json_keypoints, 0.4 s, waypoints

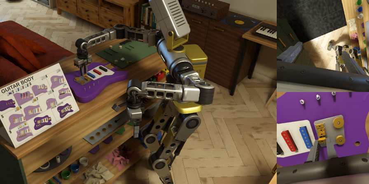R 541 -281 83, -1 0 -100, 81 59 0, 19. L 379 432 236, 0 0 -100, 0 -100 0, 110. Base. Camera 633 1447 1189, -21 -78 -59, -97 23 4
{"right": {"points": [541.9, -281.3, 203.2, 525.3, -292.4, 83.3, 556.7, -269.6, 83.1]}, "left": {"points": [379.1, 431.5, 355.9, 379.2, 366.6, 235.9, 379.1, 496.6, 236.0]}, "base": [0.0, 0.0, 0.000]}

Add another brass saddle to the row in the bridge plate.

{"right": {"points": [542.4, -280.2, 202.8, 533.4, -285.9, 82.9, 549.6, -274.1, 82.8]}, "left": {"points": [379.3, 431.5, 355.6, 379.4, 366.5, 235.6, 379.3, 496.5, 235.6]}, "base": [0.0, 0.0, 0.001]}
